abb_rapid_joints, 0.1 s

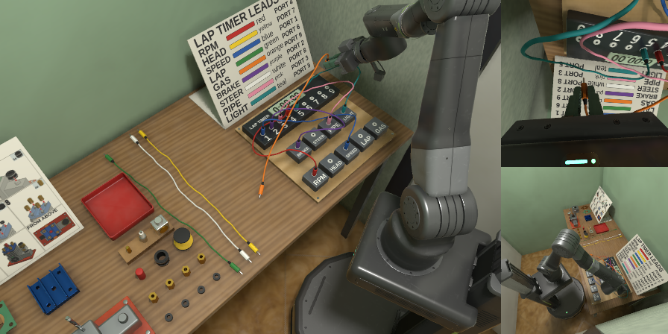R joints 55 41 86 61 33 -97, 455 -438 155, 68 -15 -71, 12 99 -9, 11. Torso joints 497. Base. Camera 235 557 1042, 24 -50 -83, -89 -45 1
MoveAbsJ [55.1,40.9,85.7,60.8,33.0,-97.1], vmax, fine, tool0;
g_MoveTo 11.2;
Set_torso [497.3];
Set_base [0.0,0.0,0.0];

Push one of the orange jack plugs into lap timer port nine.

MoveAbsJ [57.3,45.8,84.6,63.1,33.0,-98.0], vmax, fine, tool0;
g_MoveTo 0.2;
Set_base [0.0,0.2,0.0];
